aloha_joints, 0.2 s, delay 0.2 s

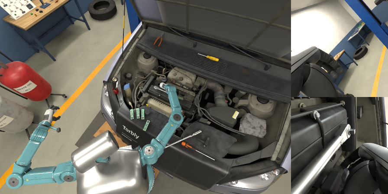R joints 85 54 -76 51 96 -32 -77, 720 -521 849, 49 -48 -73, 65 76 -6, 36, tips 14 12 124, 15 81 125, 6 45 62. L joints -24 90 69 133 65 -65 48, 500 360 1119, 50 0 -87, -87 0 -50, 46, tips 15 -16 124, 21 -77 125, 4 -77 125. Torso joints 204. Base. Camera 4 -256 2006, 48 -3 -88, -19 -98 -7
[-0.418, 1.566, 1.207, 2.318, 1.131, -1.139, 0.842, 0.48, 0.015, -0.016, 0.124, 0.021, -0.077, 0.125, 0.004, -0.077, 0.125, 1.478, 0.940, -1.322, 0.887, 1.672, -0.561, -1.348, 0.38, 0.014, 0.012, 0.124, 0.015, 0.081, 0.125, 0.006, 0.045, 0.062, 0.204, 0.000, 0.000, 0.000]

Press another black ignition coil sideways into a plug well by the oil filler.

[-0.419, 1.569, 1.206, 2.317, 1.130, -1.138, 0.844, 0.48, 0.015, -0.016, 0.124, 0.021, -0.078, 0.125, 0.004, -0.077, 0.125, 1.440, 0.932, -1.294, 0.867, 1.715, -0.541, -1.396, 0.22, 0.016, 0.046, 0.116, 0.018, 0.048, 0.117, 0.006, 0.045, 0.062, 0.204, 0.000, 0.000, 0.000]
